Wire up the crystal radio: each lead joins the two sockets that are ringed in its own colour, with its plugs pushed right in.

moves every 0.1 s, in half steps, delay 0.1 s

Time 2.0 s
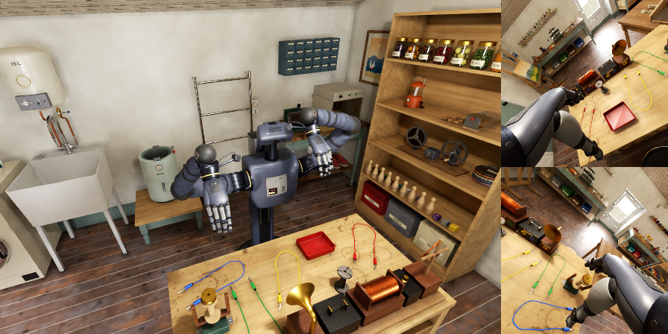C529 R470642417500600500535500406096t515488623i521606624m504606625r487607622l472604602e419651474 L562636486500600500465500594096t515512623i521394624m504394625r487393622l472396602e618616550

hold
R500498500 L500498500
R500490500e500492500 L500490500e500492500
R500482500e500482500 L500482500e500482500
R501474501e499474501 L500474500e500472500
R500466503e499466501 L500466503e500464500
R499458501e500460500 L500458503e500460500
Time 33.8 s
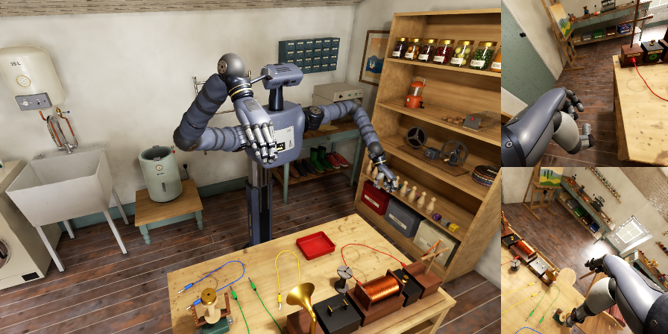C529 R502572405500600500552500415096t515488623i521606624m504606625r487607622l472604602e441582451 L662696521475593474427500569015t517474606i517432608m507456574r490460566l479460559e645614621

B500500547
B500500532
R496500499 B500500515
R493500498 L499500496
hold
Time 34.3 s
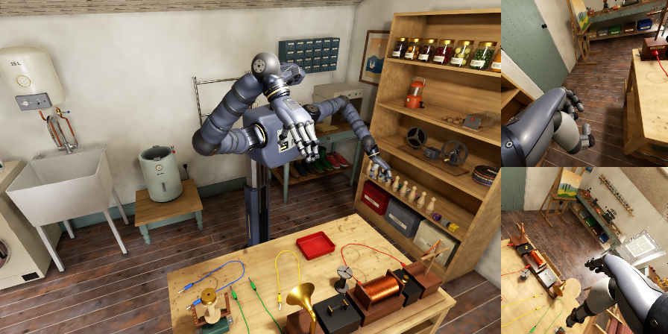C529 R527572404500600500565500424096t515488623i521606624m504606625r487607622l472604602e459582441 L666696544479593470418500557015t517474606i517432608m507456574r490460566l479460559e634614640

hold
hold
hold
hold
Ri499500500m500496500
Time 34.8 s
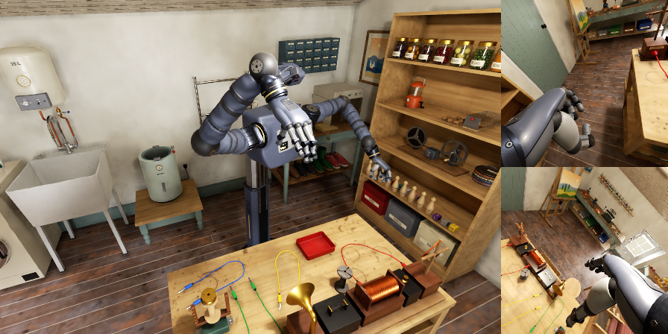C529 R526572404500600500565500424096t515488623i521606624m504606625r487607622l472604602e459582441 L666696543479593471418500557015t517474606i517432608m507456574r490460566l479460559e635614639

Ri497500500m500476497r500484501l500495502
Ri496500500m501450480r500456492l502471507
Ri495500500m502446456r502438465l506442491
Rm502467457r503453448l507442463
Rm501488474r502480458l505468455
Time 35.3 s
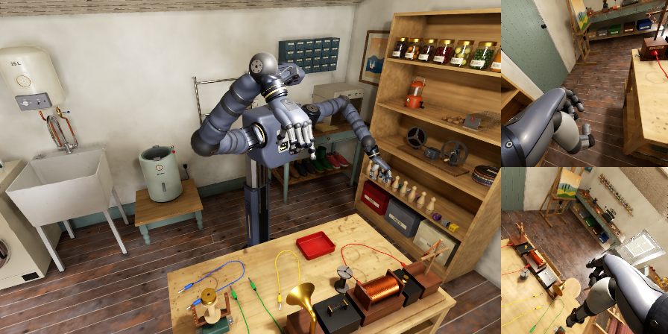C529 R525572404500600500565500424074t515488623i516605624m505549593r489549600l475556603e458582441 L666696543479593471418500557015t517474606i517432608m507456574r490460566l479460559e635614639

Rr501497481l501493468
Rm500499495l500500490
Rr500500498l501500498
Rt500502500i500496501r500501496l500501497
R500498500t500510501i500484501
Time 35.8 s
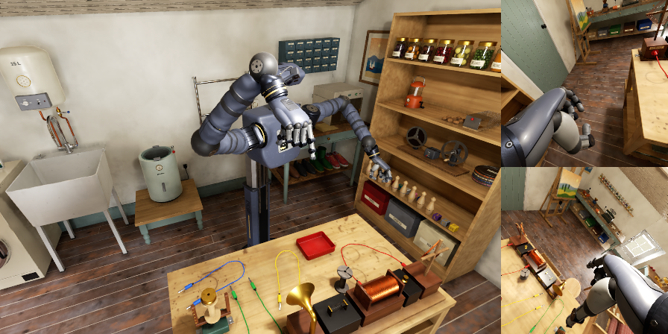C529 R526572404500600500565500424072t515488623i515605624m506544575r490539569l479538563e459582441 L666696543479593471418500557015t517474606i517432608m507456574r490460566l479460559e635614639

R500496500t500513501i500483497
Rt500513499i500487493
Rt500512492i501487483
Rt500514484i501489486
Rt500511485i501490491
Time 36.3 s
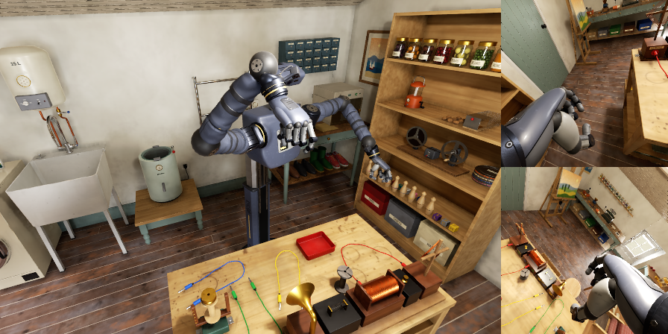C529 R526572404500600500565500424039t516507620i516579612m506544574r490540566l478539560e459582441 L666696543479593471418500557015t517474606i517432608m507456574r490460566l479460559e635614639

Rt501511490i501491498
Rt501511496i500495500
Rt501509498i500495500
Rt500504498i501496498m500500499
R504502501501500499500t500496500i500498500m500499500
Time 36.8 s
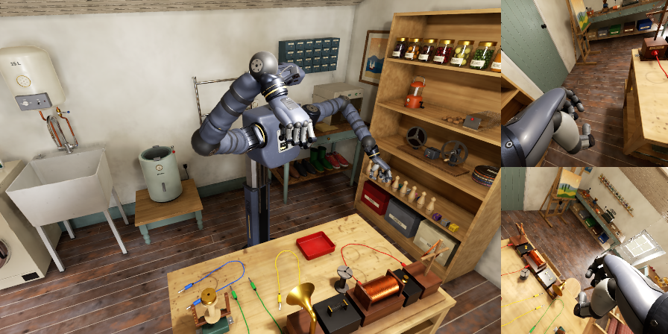C529 R526572404500600500565500424017t517524606i517569608m506544574r490540566l478539560e459582441 L666696543479593471418500557015t517474606i517432608m507456574r490460566l479460559e635614639

R510504502504500496500t500500501
R520510503506498492500t500502500i500497500
R528514506510498487500t502515495i503486493m500500498r500500498l501500498
R535518508513498485500t500502500i500499500m500501500r500500501l501500500
R542522509517500481500i499505502r500500501
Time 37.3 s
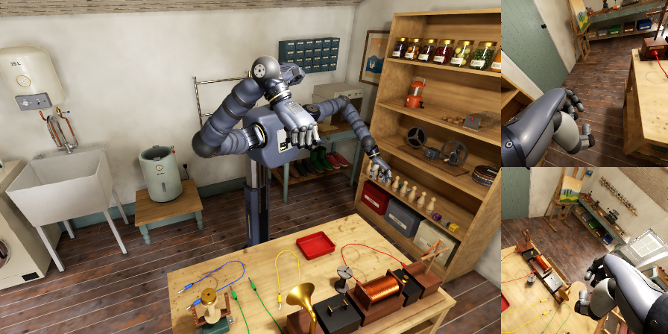C529 R531574405507600506566500424005t517531604i519559604m506543573r490540565l479539559e459583440 L666696543479593471418500557015t517474606i517432608m507456574r490460566l479460559e635614639

R549524514523500478500l500500501
R556524518527500474500t500498501
R560524522533500471500e509534486
R560524525540502470500e510536485
R562522529544504468500e506540486
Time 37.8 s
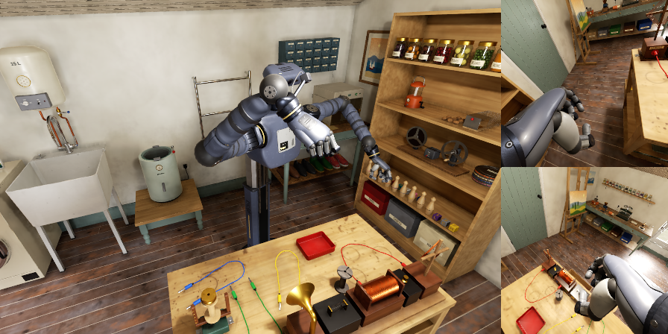C529 R547580411530590531566504425014t517527607i517568608m506544574r490540566l479539560e461590437 L666696543479593471418500557015t517474606i517432608m507456574r490460566l479460559e635614639

R560518531550506466500e504540487
R556512532559506466500e502546490
R552506531567508466500e500546492
R546500525573510466500e500552492
R539496518580512467500e497554494
